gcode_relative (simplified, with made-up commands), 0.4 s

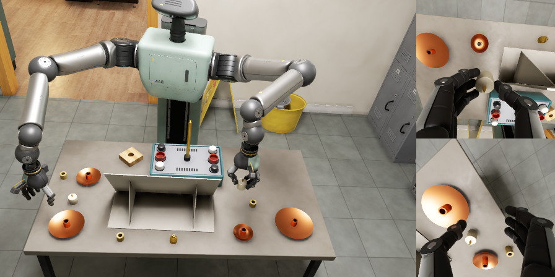R 619 -401 92, 0 1 -100, -33 -94 -1, 71, tips 0 -45 145, 23 43 146, 0 44 147, -23 43 146. L 509 345 240, 1 0 -100, 17 -99 0, 30, tips 0 23 145, 23 -19 146, 0 -25 147, -23 -19 146. Base. Camera 1478 243 1245, -76 -3 -65, -13 99 9

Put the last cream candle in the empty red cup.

T1 G91 G1 X0.0 Y0.0 Z0.0 A0.0 B0.0 C0.0 S71.8
T2 G91 G1 X-82.2 Y-68.3 Z0.9 A0.0 B-0.2 C-0.1 S14.8
T2 M100 (thumb) 0.0 5.2 1.7
T2 M100 (index) 0.0 -1.9 0.4
T2 M100 (middle) 0.0 -3.0 1.0
T2 M100 (ring) 0.0 -1.9 0.3
